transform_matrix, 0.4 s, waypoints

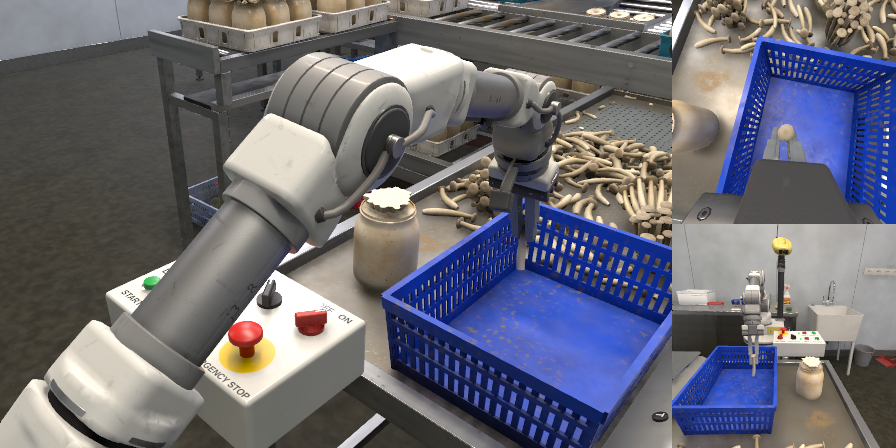R 749 26 973, 41 5 -91, 11 -99 0, 9. Camera 1 -293 1408, 64 59 -49, 68 -73 1
matrix: 0.904 0.107 0.414 0.749 0.096 -0.994 0.047 0.026 0.417 -0.003 -0.909 0.973; gripper: 0.009

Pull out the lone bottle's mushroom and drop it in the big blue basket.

matrix: 0.904 0.094 0.416 0.754 0.084 -0.996 0.041 -0.013 0.418 -0.002 -0.908 0.888; gripper: 0.008
